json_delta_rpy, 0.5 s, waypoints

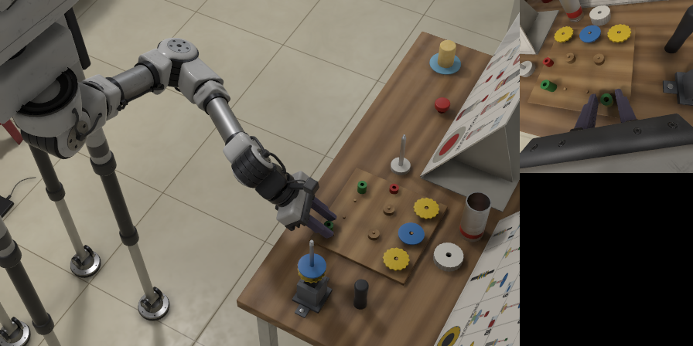R 702 257 33, 62 29 -73, 42 -91 0, 32. Camera 1260 -591 1528, -40 46 -79, 80 60 -5

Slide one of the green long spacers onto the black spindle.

{"arm": {"position": {"x": -0.2, "y": -0.2, "z": 0.2}, "grip": 0.10}}
